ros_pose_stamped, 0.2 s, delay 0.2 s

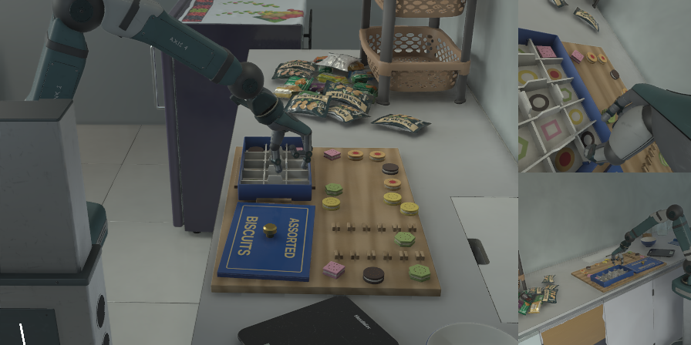R 231 -502 86, -6 1 -100, 37 -93 -4, 28, tips 15 17 125, 15 77 125, 6 44 74. Base. Camera -1228 -470 783, 90 3 -44, 2 -100 -1
pose: {position: {x: 0.2314, y: -0.5015, z: 0.0857}, orientation: {x: -0.981, y: -0.191, z: 0.031, w: 0.012}}
gripper: {position: 0.0282}
thumb: {thumb_x: 0.0154, thumb_y: 0.0171, thumb_z: 0.1247}
index: {index_x: 0.0153, index_y: 0.0769, index_z: 0.1253}
middle: {middle_x: 0.0060, middle_y: 0.0436, middle_z: 0.0743}
base: {forward: 0.0000, left: 0.0000, turn_left: 0.000}

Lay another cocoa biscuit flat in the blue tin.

pose: {position: {x: 0.1327, y: -0.5433, z: 0.0849}, orientation: {x: -0.991, y: -0.125, z: 0.049, w: 0.006}}
thumb: {thumb_x: 0.0156, thumb_y: 0.0171, thumb_z: 0.1248}
middle: {middle_x: 0.0060, middle_y: 0.0436, middle_z: 0.0745}
base: {forward: -0.0001, left: 0.0000, turn_left: 0.000}
